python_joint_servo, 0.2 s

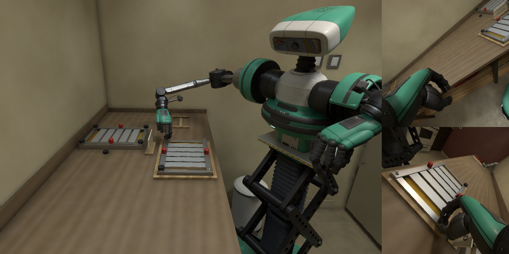R joints -41 79 34 88 120 -77 -91, 346 -483 54, 0 0 -100, 27 96 0, 18, tips 15 29 124, 24 59 125, 6 64 125, -10 43 56, -22 42 51. L joints 70 115 -46 136 115 -62 -2, 327 309 284, -1 0 -100, -88 48 1, 16, tips 15 -31 125, 23 -61 126, 7 -62 126, -10 -40 66, -21 -39 59. Torso joints 301. Base. Camera 844 552 573, -49 -79 -38, -86 52 3
right.servo_j([-0.708, 1.375, 0.597, 1.531, 2.100, -1.343, -1.595])
right.gripper.move(0.018)
right.move_thumb(0.015, 0.029, 0.124)
right.move_index(0.024, 0.059, 0.125)
right.move_middle(0.006, 0.064, 0.125)
right.move_ring(-0.010, 0.043, 0.056)
right.move_little(-0.022, 0.042, 0.051)
left.servo_j([1.224, 2.000, -0.795, 2.374, 2.001, -1.078, -0.031])
left.gripper.move(0.016)
left.move_thumb(0.015, -0.031, 0.125)
left.move_index(0.023, -0.061, 0.126)
left.move_middle(0.007, -0.062, 0.126)
left.move_ring(-0.010, -0.040, 0.066)
left.move_little(-0.021, -0.039, 0.059)
torso.move(0.301)
base.move(0.000, 0.000, 0.000)

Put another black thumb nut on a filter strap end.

right.servo_j([-0.789, 1.109, 0.802, 1.771, 1.801, -1.137, -1.031])
right.gripper.move(0.003)
right.move_thumb(0.016, 0.045, 0.120)
right.move_index(0.023, 0.053, 0.123)
right.move_middle(0.006, 0.056, 0.121)
right.move_ring(-0.011, 0.042, 0.056)
right.move_little(-0.021, 0.041, 0.052)
left.servo_j([1.224, 2.001, -0.796, 2.373, 2.001, -1.078, -0.033])
left.move_little(-0.021, -0.039, 0.058)
